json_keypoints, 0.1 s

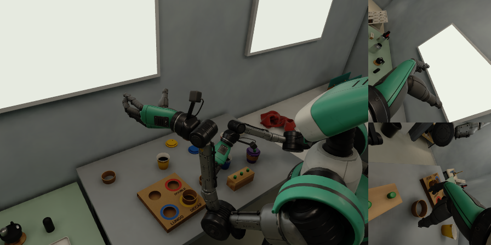R 415 -50 76, 31 12 -94, -13 99 8, 88, tips 15 -5 125, 24 98 126, 6 98 125, -10 40 66, -22 39 60. L 551 199 512, 78 -62 11, -62 -78 4, 96, tips 15 12 123, 21 -106 124, 4 -106 125, -13 -107 122, -28 -104 102. Base. Camera 102 719 852, 44 -72 -54, -85 -53 3
{"right": {"points": [378.1, -64.8, 189.6, 422.4, -103.4, 71.9, 408.2, 3.2, 81.0], "thumb": [15.0, -4.7, 124.7], "index": [24.1, 98.3, 125.8], "middle": [6.2, 98.2, 125.5], "ring": [-9.9, 40.3, 65.9], "little": [-21.6, 38.8, 59.6]}, "left": {"points": [457.6, 273.0, 498.4, 515.0, 153.8, 514.3, 587.2, 244.5, 509.9], "thumb": [15.1, 12.0, 123.1], "index": [21.1, -105.6, 124.2], "middle": [4.0, -106.2, 125.3], "ring": [-12.6, -106.9, 121.5], "little": [-28.1, -104.4, 102.2]}, "base": [0.0, 0.0, 0.000]}

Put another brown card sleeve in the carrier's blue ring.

{"right": {"points": [382.3, -63.5, 183.9, 426.6, -102.0, 66.2, 412.4, 4.2, 75.3], "thumb": [15.0, -3.6, 124.7], "index": [24.0, 97.6, 125.8], "middle": [6.3, 97.3, 125.5], "ring": [-9.9, 40.5, 66.0], "little": [-21.4, 38.7, 59.5]}, "left": {"points": [457.7, 273.2, 498.3, 515.1, 154.0, 514.2, 587.3, 244.7, 509.8]}}
